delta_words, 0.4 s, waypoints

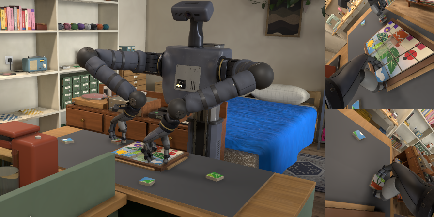R -178 515 1670, 0 100 0, -71 0 70, 43, tips 15 18 125, 24 76 126, 6 76 125, -10 40 66, -21 39 60. L -1 502 1397, 9 99 -6, 85 -11 -52, 48, tips 15 -16 124, 23 -79 126, 6 -79 125, -10 -43 56, -22 -42 51. Base. Camera 540, 1 22 98, 100 -3 0

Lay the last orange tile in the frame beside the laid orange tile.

R up 9 close 17t501515497i499493499m500494498r500500498l500500498 L right 5 up 17 near 2 open 13t500507500i500493500m500494500r500503505l501503506 B500500500
